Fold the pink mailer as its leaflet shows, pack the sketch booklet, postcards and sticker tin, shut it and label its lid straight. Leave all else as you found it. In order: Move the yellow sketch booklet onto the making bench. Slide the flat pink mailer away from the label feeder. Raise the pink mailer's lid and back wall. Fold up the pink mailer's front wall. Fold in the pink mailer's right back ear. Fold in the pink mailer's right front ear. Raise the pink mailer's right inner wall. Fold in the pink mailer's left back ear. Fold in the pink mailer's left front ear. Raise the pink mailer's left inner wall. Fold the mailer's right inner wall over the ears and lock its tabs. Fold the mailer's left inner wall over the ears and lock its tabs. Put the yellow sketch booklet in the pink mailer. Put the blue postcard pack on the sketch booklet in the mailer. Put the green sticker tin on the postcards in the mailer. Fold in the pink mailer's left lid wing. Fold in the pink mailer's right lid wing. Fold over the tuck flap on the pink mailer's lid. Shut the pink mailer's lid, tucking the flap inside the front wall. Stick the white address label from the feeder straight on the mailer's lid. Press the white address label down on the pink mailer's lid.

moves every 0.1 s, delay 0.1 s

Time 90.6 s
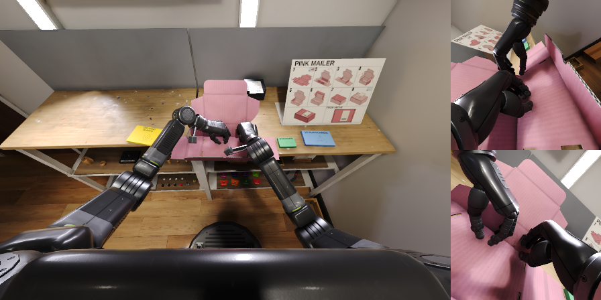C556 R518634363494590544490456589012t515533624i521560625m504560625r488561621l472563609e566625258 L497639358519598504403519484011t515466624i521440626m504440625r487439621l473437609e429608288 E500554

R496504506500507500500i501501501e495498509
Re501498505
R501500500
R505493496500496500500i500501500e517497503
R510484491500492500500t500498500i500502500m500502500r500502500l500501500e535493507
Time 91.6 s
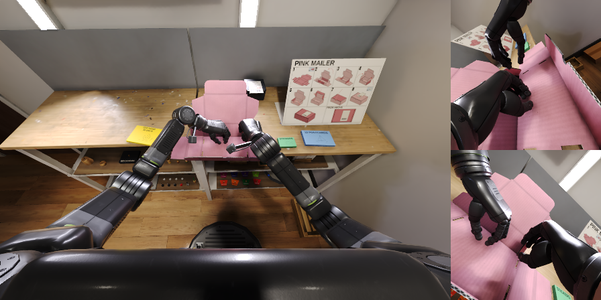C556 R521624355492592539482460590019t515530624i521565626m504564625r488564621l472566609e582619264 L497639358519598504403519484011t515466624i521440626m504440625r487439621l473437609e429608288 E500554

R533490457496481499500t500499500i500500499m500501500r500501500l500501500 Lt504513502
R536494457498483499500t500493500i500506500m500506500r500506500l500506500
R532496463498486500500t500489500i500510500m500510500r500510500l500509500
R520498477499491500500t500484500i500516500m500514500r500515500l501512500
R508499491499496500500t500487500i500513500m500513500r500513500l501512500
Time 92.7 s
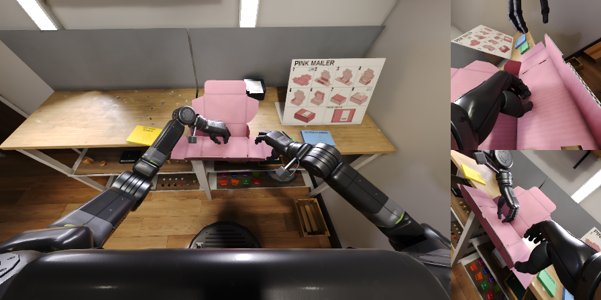C556 R538619332482594530452466581061t515509625i521585626m504585625r488585622l473587609e616601249 L497639358519598504403519484012t515467624i521440626m504440625r487439621l473437609e429608288 E500554

R501500502
Lt505511503
hold
R499500501
hold
R504503492500499500500 Lt505512502
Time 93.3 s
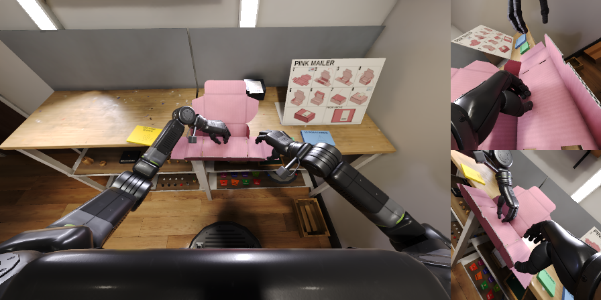C556 R538619332482594530452466581061t515509625i521585626m504585625r488585622l473587609e616600249 L497639358519598504403519484011t515466624i521440626m504440625r487439621l473437609e429608288 E500554

R513510472501497501500
R520518457502496501500 Lt504512502
R521524455502496501500
R516529467501496501500
R508535485
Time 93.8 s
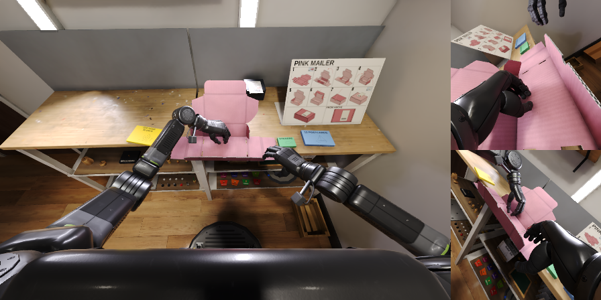C556 R546626317479593531449463577061t515509625i521585626m504585625r488585622l473587609e625590232 L496639358519598504403519484012t514467624i521440626m504440625r487439621l473437609e429608289 E500554

R502534504500499500500
R497525520
R495511530499503499500
R492498535498507498500
R488490535497511498500 Lt505511502
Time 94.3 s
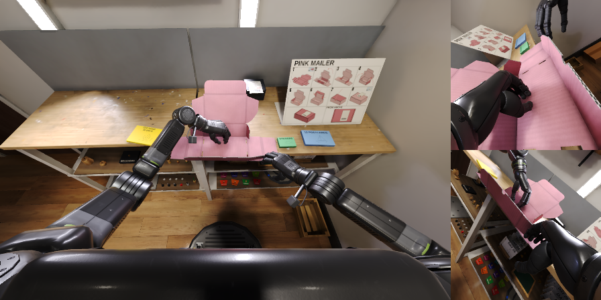C556 R546638322480593531449463578061t515509625i521585626m504584625r488585622l473587609e623594231 L496639358519598504403519484012t514467624i521440626m504440625r487439621l473437609e429608288 E500554

R481488533496514498500
R472488527496516498500
R464490520496516498500e444542527
R458493510496516498500e440537523 Lt505510503
R457497500496515498500
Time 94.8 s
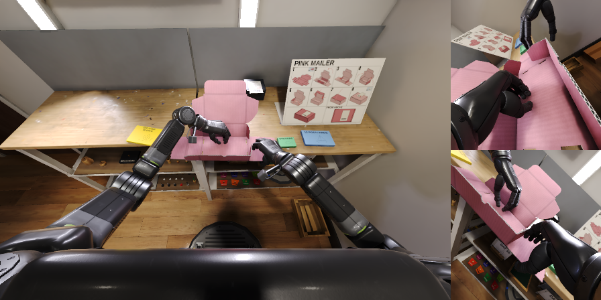C556 R534633335490595528469470590060t515509625i521584626m504585625r488585622l473587609e602614244 L496639358519598504403519484012t514466624i521440626m504440625r487439621l473437609e429608288 E500554

R462500494497512499500r500497500l500497500
R473501495498507499500t501507500i500497500m500498500
R485501497499503500500t501515499i500493500m500496500r500495500l500495500
R492501500t502525496i500487499m500493499
R494501500499500500500 Lt504512503
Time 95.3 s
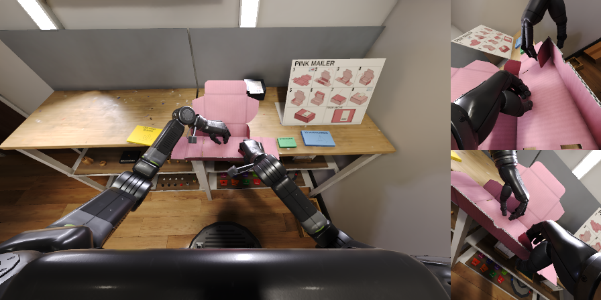C556 R521633333495596526483474595047t516518624i521580626m504582625r488581622l473582609e581624249 L497639358519598504403519484010t515465624i521440626m504440625r487439621l473437609e429608288 E500554

R494501500t501518496i500490499m500495499
R494500500t501510498i500495499
R494500500499501500500t501509498i500495499 Lt504512502
R495500500t502516494i500485496m500489498r500498500l500498500
R495500501m500487498r500492500l500493500
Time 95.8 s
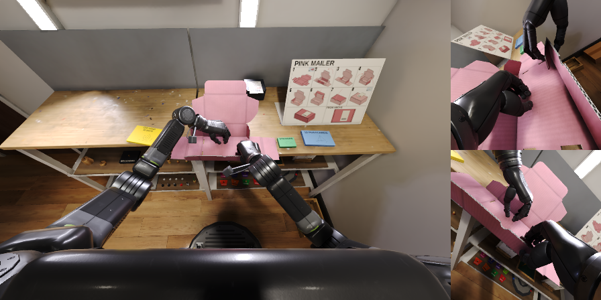C556 R518634333496597525483475595022t516536621i520570624m504576624r488580622l473581609e577625249 L497639358519598504403519484011t515466624i521440626m504440625r487439621l473437609e429608288 E500554

Rt502514495i500488497m500488499r500487500l500488500 Lt504513502
R497499502t501509497i500493499r500487500l500488500
Rt501505499i500495500m500499501
R498500500t501502500m500499501r500494500l500493500
R500499500t501501500i500497499r500499500l500498500
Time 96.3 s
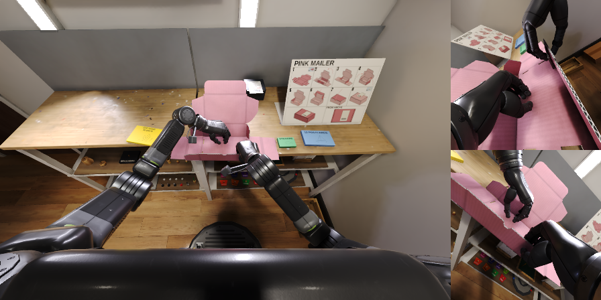C556 R517633333496597524484475596006t516541620i521562624m504563623r488565622l473567609e576625250 L496639358519598504403519484012t514467624i521440626m504440625r487439621l473437609e429608288 E500554

R502497502t500501499i500500499m500500499r500503500l500503500 Lt504511503
R504491502t500502499m500500499
R506483499t500502499i500501500m500501500r500503500l500504500
R508477496501499500500t500503499l500501500
R509474494t500502499m500501500r500501500l500501500
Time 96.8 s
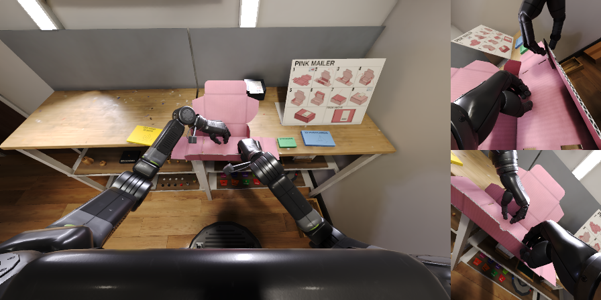C556 R518630333496597524484475596009t516539621i521563624m504562623r488567622l473569609e577625251 L497639358519598504403519484011t515466624i521440626m504440625r487439621l473437609e429608288 E500554

R512477495500498501500t500498500i500503500m500504500r500504500l500504500
R516485497500495503500t499485503i500511501m500511501r500510500l500510500
R523492499500492506500t499487503i500507501m500506501r500504500l500504500
R529496500500488508500t499483503i500510501m500509501r500506500l500506500 Lt504513503
R533497502499486510500t500483502i500512501m500511501r500509500l500509500
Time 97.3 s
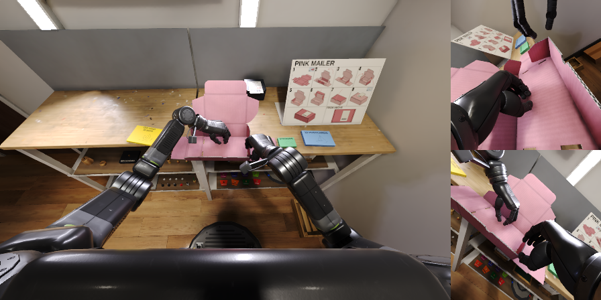C556 R527620330488596525477473593028t515528623i521572625m504571624r488574622l472576610e585622251 L497639358519598504403519484011t515465624i521440626m504440625r487439621l473437609e429608288 E500554

R536497505499484511500t500483501i500512500m500513501r500511500l501508500
R537498507498483512500l501505500
R539498508498483512500l500503499
R539499507499485511500m500501500
R539501504501487509500t500495500i500504500m500504500r500504500l500503500
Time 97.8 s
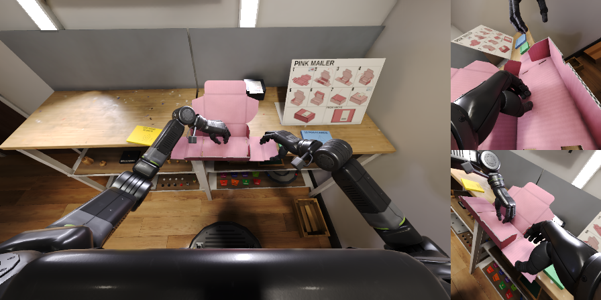C556 R544619332464592516457468584059t515510624i521584625m504584625r488585622l473586609e613605243 L496639358519598504403519484012t514466624i521440626m504440625r487439621l473437609e429608288 E500554

R534504501505489507500t500496500r500503500l500504500
R526510499512491507500t500493500i500507500m500507500r500507500l500504499
R516514496517493508500t500497500i500502500m500503500r500502500
R509513493518495508500t500493500i500506500m500507500r500507500l500506498
R504507492515497506500t500493500i500507500m500507500r500507500
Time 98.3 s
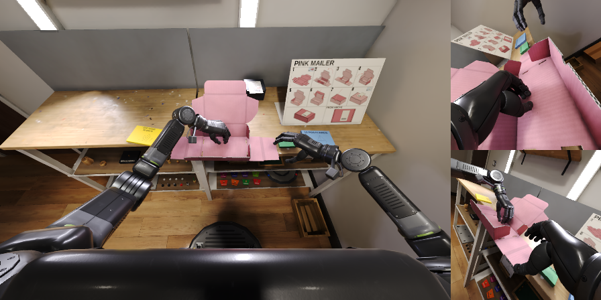C556 R558622332451584522449451571071t515504624i521590625m504590625r487591622l473589609e621597234 L496639358519598504403519484012t514467624i521440626m504440625r487439621l473437609e428608288 E500554

R501503495509498503500m500506500
Rl499505498 Lt504511502
hold
hold
hold
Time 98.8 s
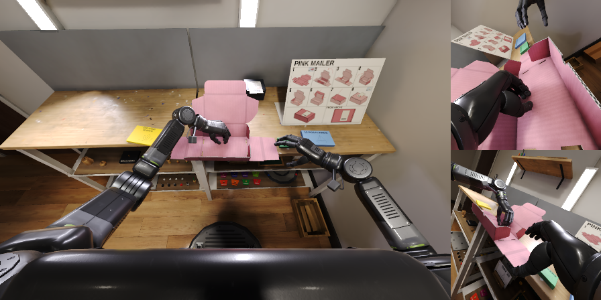C556 R559624330446577532450439562085t515497624i521597625m504597625r487597622l472597606e614604227 L496639358519598504403519484012t514466624i521440626m504440625r487439621l473437609e429608288 E500554

hold
R498499501
hold
R498500501
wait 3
R490500500508503501500
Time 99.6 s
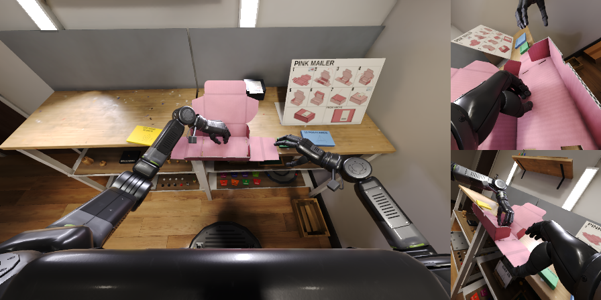C556 R558624330446577532450439562085t515497624i521597625m504597625r487597622l472598606e614604227 L496639358519598504403519484012t514466624i521440626m504440625r487439621l473437609e429608288 E500554

R481501498515505502500
R476505497519505503500
R479509500518504503500
R485519503513503503500
R492526506508502503500 Lt504511503
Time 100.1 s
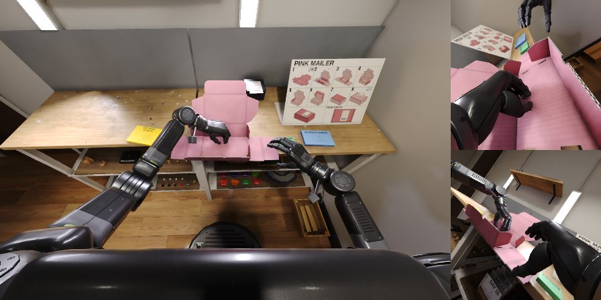C556 R550626330446564554457423547085t515497624i521597625m504597625r487597622l472598606e599615220 L497639358519598504403519484012t514466624i521440626m504440625r487439621l473437609e429608288 E500554

R496534509505500503500
R498535512
R499526520
R500512527
R500502526
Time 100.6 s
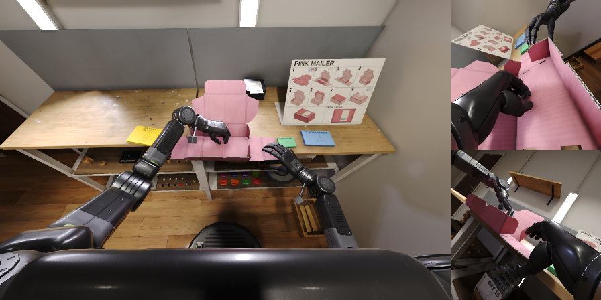C556 R549640335444558559460419542085t515497624i521597625m504597625r487597622l472598606e584623224 L497639358519598504403519484011t514466624i521440626m504440625r487439621l473437609e429608288 E500554

R500496518
R500485510499501499500e512496506
R498473505498500497500
R493468503495500495500
R488469504493500493500 Lt504512502
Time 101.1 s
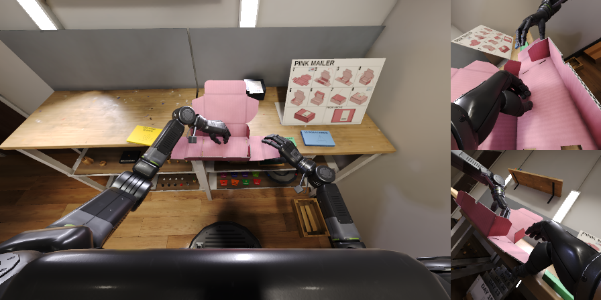C556 R548633343445561557457421544085t515496624i521597625m504597625r487598622l472598606e588622231 L497639358519598504403519484011t514466624i521440626m504440625r487439621l473437609e429608288 E500554

R482472506491500492500
R478473506491500492500
R476474505493500493500t499503501
R474475505495500495500
R473477504t499504501
